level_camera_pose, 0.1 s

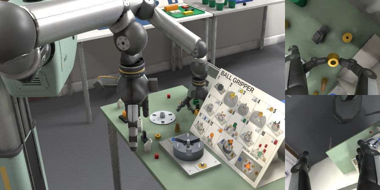R -40 502 793, 0 100 0, 5 0 100, 126, tips 0 -75 145, 23 74 147, 0 74 147, -23 74 147. L 210 863 1456, -1 100 1, 79 1 -61, 27, tips 0 25 129, 23 -92 138, 0 -20 130, -23 -89 140. Base. Camera 897, -2 46 89, 100 4 0
R490626448500600500505500600126t500500500i500500500m500500500r500500500 L553716614499600501579501439027t500500500i500500500m500500500r500500500 B500500500

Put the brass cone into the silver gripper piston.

R490625448500600500505500600126 L544706613499600500585501448012t500497499m500506498r500502501
